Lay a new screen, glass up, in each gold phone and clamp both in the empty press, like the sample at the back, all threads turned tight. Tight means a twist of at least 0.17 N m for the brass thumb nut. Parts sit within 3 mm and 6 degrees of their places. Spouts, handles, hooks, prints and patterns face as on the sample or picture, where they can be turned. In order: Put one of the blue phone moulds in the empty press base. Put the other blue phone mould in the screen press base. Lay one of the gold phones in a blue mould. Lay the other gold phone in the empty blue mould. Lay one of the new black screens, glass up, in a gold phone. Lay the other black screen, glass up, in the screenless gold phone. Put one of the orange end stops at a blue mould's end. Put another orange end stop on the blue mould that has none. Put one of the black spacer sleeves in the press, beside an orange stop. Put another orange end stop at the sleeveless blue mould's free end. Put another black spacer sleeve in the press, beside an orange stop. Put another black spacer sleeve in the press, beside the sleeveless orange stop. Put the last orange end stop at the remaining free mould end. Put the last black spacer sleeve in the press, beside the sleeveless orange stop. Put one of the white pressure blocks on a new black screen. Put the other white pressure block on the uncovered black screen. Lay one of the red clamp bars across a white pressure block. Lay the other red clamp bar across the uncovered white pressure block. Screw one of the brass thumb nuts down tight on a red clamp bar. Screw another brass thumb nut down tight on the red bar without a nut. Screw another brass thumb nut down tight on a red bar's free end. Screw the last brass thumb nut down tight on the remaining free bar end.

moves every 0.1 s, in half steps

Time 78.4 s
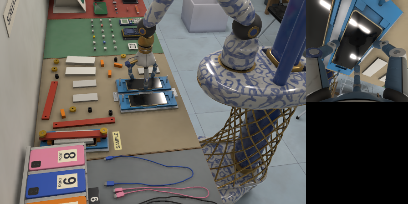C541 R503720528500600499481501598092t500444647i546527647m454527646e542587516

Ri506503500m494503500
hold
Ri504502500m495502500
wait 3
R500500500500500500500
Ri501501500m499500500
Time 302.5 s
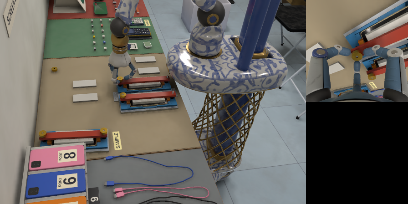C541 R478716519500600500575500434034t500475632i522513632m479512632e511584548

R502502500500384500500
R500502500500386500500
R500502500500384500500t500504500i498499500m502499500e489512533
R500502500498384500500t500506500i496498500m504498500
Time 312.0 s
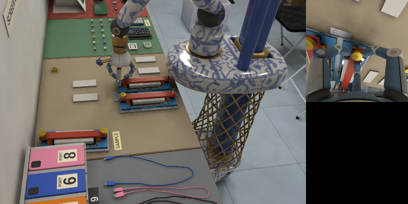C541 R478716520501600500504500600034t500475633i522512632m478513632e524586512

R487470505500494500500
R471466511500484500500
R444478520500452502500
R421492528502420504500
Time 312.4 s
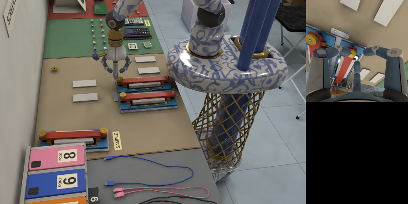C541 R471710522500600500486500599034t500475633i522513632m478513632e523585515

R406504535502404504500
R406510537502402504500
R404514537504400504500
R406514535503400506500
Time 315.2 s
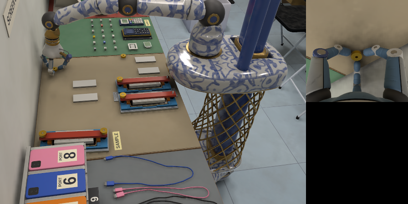C541 R400728545492600500414493450034t500475633i522513632m478513632e483641547

hold
hold
R500500500t500505500i496498500m504498500
hold
Ri496498500m504498500
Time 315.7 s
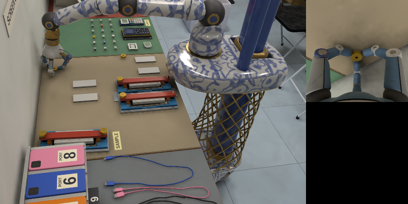C541 R400728545492600500414493450029t500478633i519512632m480512632e483642547

Rt500503500i496497500m504498500
Rt500503500i496497500m504497500
Rt500503500
Rt500500499i498499499m502499499
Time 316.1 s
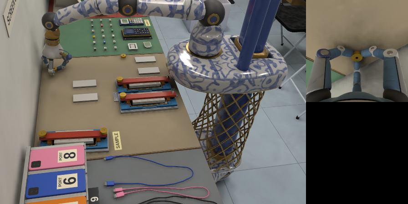C541 R400728545492600500414493450023t500481633i517510633m483510633e483642547

Rt500502497i495497496m505497496
Rt500505496i492495494m508495494
hold
hold
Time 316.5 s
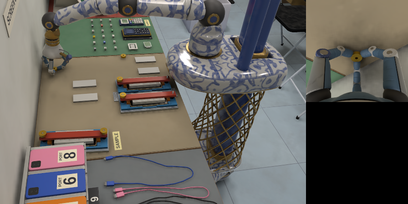C541 R400728545492600500414493450021t500481632i516509632m484509631e483642547

Ri493497496m507497496
hold
hold
R502488500
R508478499
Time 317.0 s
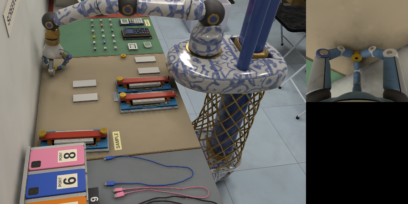C541 R400728545492600500414493450021t500481632i516509632m484509631e483641547

R531474493
R556476488502498498500
R578476482502494500500
R595478479500484500500e544384480
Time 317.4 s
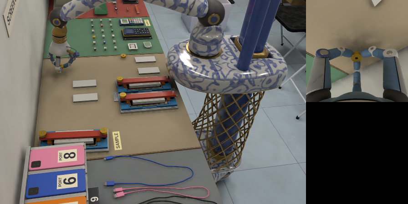C541 R411722543491600501415493448021t500481632i516509632m484509631e488620544

R605480478500448498500
R603482480502412498500
R601484480502396500500
R601484480502392500500
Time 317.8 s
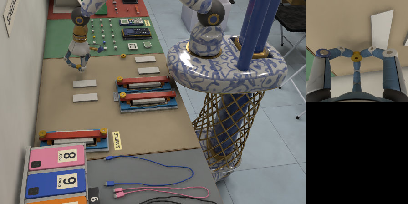C541 R433718538490599497456492411021t500481632i516509632m484509631e498599548

R601484478504388498500
R601484478504388498500
R601486478504390498500
R599486480506392499500
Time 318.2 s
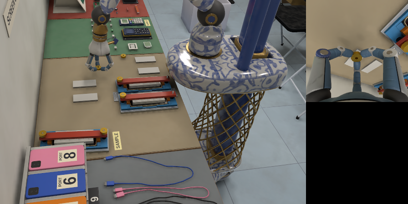C541 R456715534494600493538496407021t500481632i516509632m484509631e508588556

R599484480506392499500
R601484478506390499500
R597484478506392499500
R597486478508392499500
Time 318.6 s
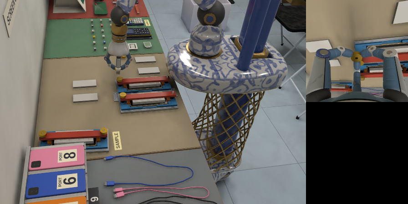C541 R478711529498600495594500465021t500481632i516509632m484509631e517581559

R595488479508398499500
R586494483508406499500
R562504488506434499500
R533512491502466498500
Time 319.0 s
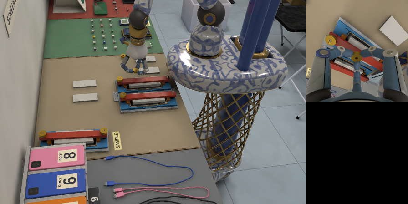C541 R496710526500600500595500531021t500481632i516509632m484509631e523576557

R513512495500484498500i493496496m506495496
hold
hold
hold
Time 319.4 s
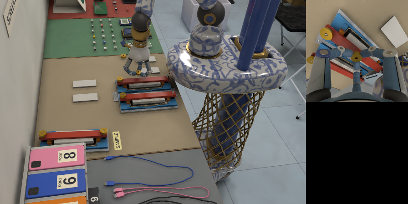C541 R498711525500600500592500538021t500481632i515509631m484508631e522577556

B498501500
B494505500
Rt500503499i496498498m504498498 B488511500
B481517500
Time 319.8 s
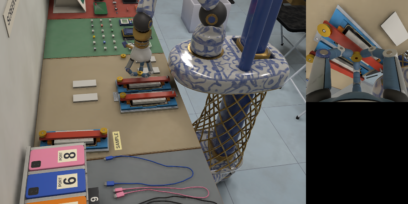C541 R500711524501600500593499538021t500481632i515509632m484508631e525577554

Rt500503498 B475522500
B472525500
B470527499
B469528499
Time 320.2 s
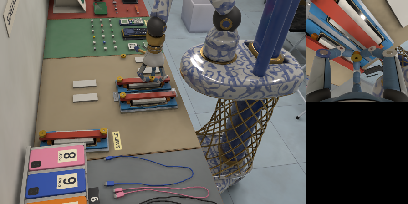C541 R512711517501600500593499538021t500481632i516509632m484509632e538577546

B468528500
B470526500
B474524500
B479519500
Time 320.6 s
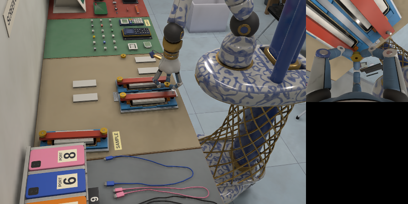C541 R529711506500600500593500538021t500481632i516509632m484509632e553577537

B484514500
B490508500
hold
hold
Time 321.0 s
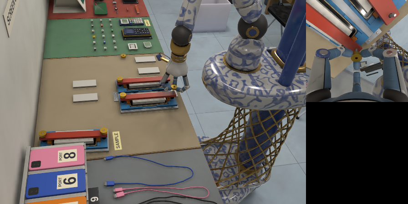C541 R535711503500600500593500538021t500481632i516509632m484509632e559577534

R500500502
hold
hold
Ri497497497m505498497
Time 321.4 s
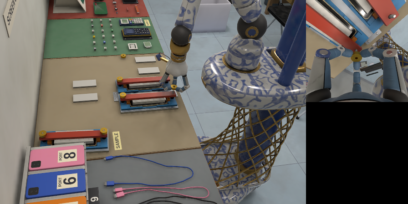C541 R535711503501600500593499538021t500481632i516509632m484509632e559577534

hold
hold
R500500500
R500504500498500498500
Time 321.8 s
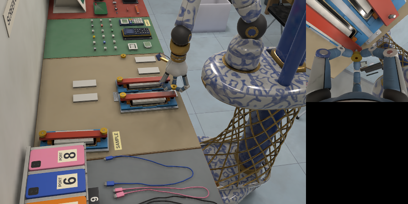C541 R535711503501600500593499538021t500481632i516508631m484509631e559577534

R500506500499500494500
R500508500499500494500
R498508500496500496500
R500506500
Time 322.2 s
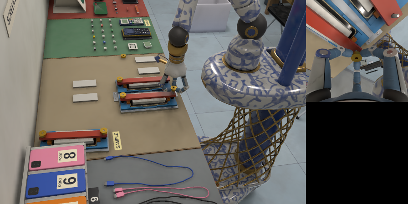C541 R535713503505600498593496538021t500481632i516508631m484509631e556579536

R500504500500500498500
R500504500
R500504500
R500506500
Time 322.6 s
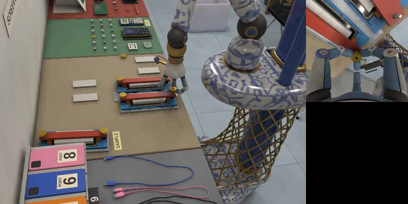C541 R535714503506600499593495538021t500481632i516508631m484509631e554580536

R500508500
R500506500
R500504500
Ri495498498m504497498
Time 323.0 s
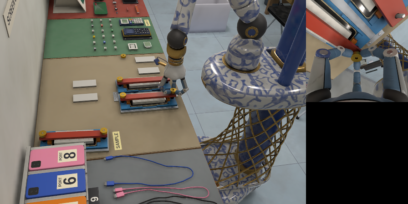C541 R535716503506600499592495538021t500481632i516508631m484509631e553581536

hold
hold
R500500498503548506500
R500500496505596509500t500504498i495497497m505496497
R500500496503610506500i494497497m506496497
